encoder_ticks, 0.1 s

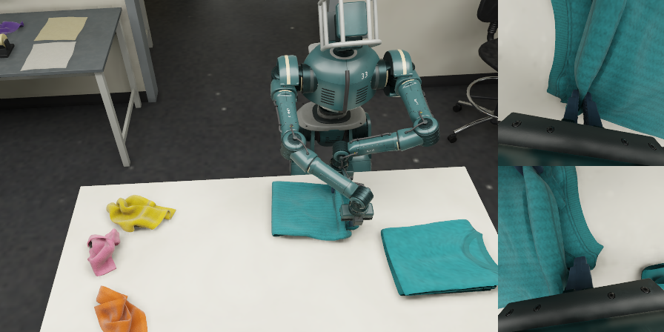R joints 77 2 -95 51 -86 87 -130, 503 -4 817, -24 0 -97, 1 100 -1, 0. L joints 86 7 -108 102 81 -72 98, 341 -42 828, 0 -1 -100, 0 -100 1, 10. Torso joints 383. Base. Camera 1621 -370 2281, -70 0 -71, 3 100 -4
2923,2065,965,2627,1064,3032,565,0,3022,2122,816,3209,2974,1227,3158,10,383,0,0,2048

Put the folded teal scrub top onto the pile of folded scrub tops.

2927,2062,961,2613,1046,3008,556,0,3021,2121,815,3207,2974,1226,3157,6,383,0,0,2048
